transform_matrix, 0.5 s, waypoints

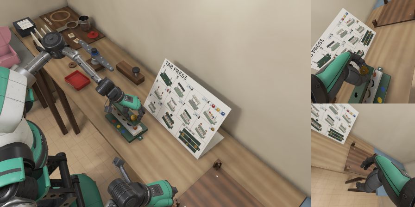R 440 -411 258, 0 0 -100, 100 -1 0, 50, tips 15 14 124, 24 79 126, 7 79 126, -10 40 66, -21 39 59. L 514 13 139, 0 0 -100, -92 39 0, 26, tips 15 -27 124, 24 -68 125, 6 -69 125, -10 -40 66, -21 -39 59. Base. Camera 313 -658 1064, 27 58 -77, 91 -42 0
right matrix: 0.011 1.000 0.004 0.440 1.000 -0.011 -0.004 -0.411 -0.004 0.004 -1.000 0.258; gripper: 0.050; thumb: 0.015 0.014 0.124; index: 0.024 0.079 0.126; middle: 0.007 0.079 0.126; ring: -0.010 0.040 0.066; little: -0.021 0.039 0.059
left matrix: -0.389 -0.921 0.003 0.514 -0.921 0.389 0.002 0.013 -0.003 -0.002 -1.000 0.139; gripper: 0.026; thumb: 0.015 -0.027 0.124; index: 0.024 -0.068 0.125; middle: 0.006 -0.069 0.125; ring: -0.010 -0.040 0.066; little: -0.021 -0.039 0.059
base: 0.000 0.000 0.000

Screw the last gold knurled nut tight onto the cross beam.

right matrix: 0.011 1.000 0.005 0.440 1.000 -0.011 -0.004 -0.411 -0.004 0.005 -1.000 0.258
left matrix: 0.377 -0.926 0.008 0.514 -0.926 -0.377 -0.002 0.012 0.005 -0.006 -1.000 0.140; gripper: 0.007; thumb: 0.016 -0.041 0.121; index: 0.023 -0.060 0.124; middle: 0.006 -0.061 0.123; ring: -0.010 -0.040 0.063; little: -0.021 -0.040 0.058
